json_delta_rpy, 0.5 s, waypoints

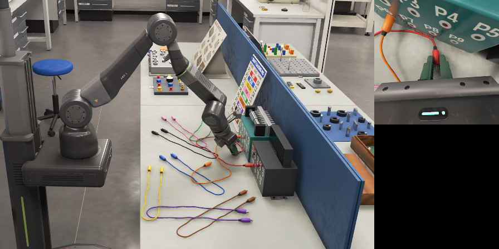R 676 81 879, 46 27 -85, 51 -86 0, 12. Base. Camera 421 -1662 1786, 3 91 -41, 100 -2 3

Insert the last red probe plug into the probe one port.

{"arm": {"position": {"x": -48.4, "y": -13.6, "z": 0.8}, "rotation": {"roll": 0.1, "pitch": 0.0, "yaw": 29.1}, "grip": 0.00}}
